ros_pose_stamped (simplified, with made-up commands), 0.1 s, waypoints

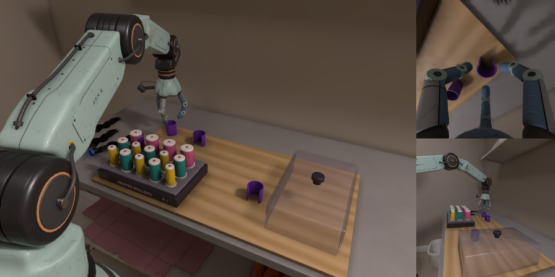R 650 106 88, -1 0 -100, 100 5 -1, 56, tips 0 -36 146, 31 18 146, -31 18 146. Base. Camera -234 -344 578, 81 27 -51, 32 -95 0
pose: {position: {x: 0.6503, y: 0.1057, z: 0.0878}, orientation: {x: -0.687, y: -0.726, z: 0.005, w: 0.004}}
gripper: {position: 0.0560}
thumb: {thumb_x: 0.0000, thumb_y: -0.0360, thumb_z: 0.1463}
index: {index_x: 0.0313, index_y: 0.0181, index_z: 0.1462}
middle: {middle_x: -0.0311, middle_y: 0.0181, middle_z: 0.1463}
base: {forward: 0.0000, left: 0.0000, turn_left: 0.000}

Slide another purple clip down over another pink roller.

pose: {position: {x: 0.6524, y: 0.1065, z: 0.0850}, orientation: {x: -0.686, y: -0.727, z: 0.002, w: 0.002}}
gripper: {position: 0.0559}
thumb: {thumb_x: 0.0000, thumb_y: -0.0351, thumb_z: 0.1462}
index: {index_x: 0.0306, index_y: 0.0176, index_z: 0.1461}
middle: {middle_x: -0.0311, middle_y: 0.0183, middle_z: 0.1462}
base: {forward: 0.0002, left: 0.0003, turn_left: 0.000}
